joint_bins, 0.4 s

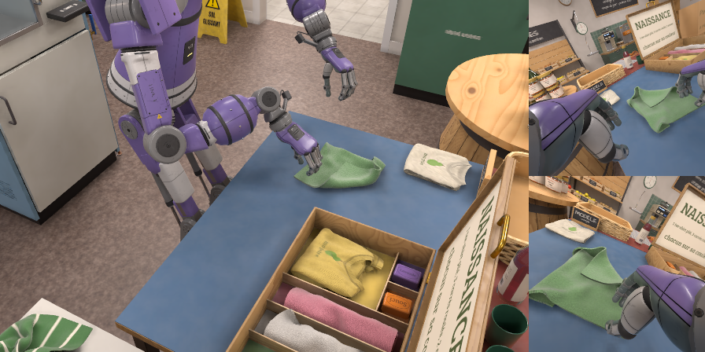R joints 36 22 -55 110 -11 -81 75, 437 -33 837, 13 13 -98, 96 -25 9, 32, tips 15 24 124, 21 71 125, 4 70 125, -13 71 122. L joints 48 76 -59 124 36 -29 54, 420 211 926, 10 -28 -96, -95 27 -18, 35, tips 15 -22 124, 21 -72 125, 4 -72 125, -12 -73 121. Torso joints 490. Base. Camera 787 -1004 1699, -33 67 -66, 89 45 0

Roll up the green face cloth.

126 132 125 121 130 145 124 85 128 128 128 128 128 128 128 128 128 128 128 128 128 128 128 128 128 128 128 92 128 128 128 128 128 128 128 128 128 128 128 128 128 128 128 128
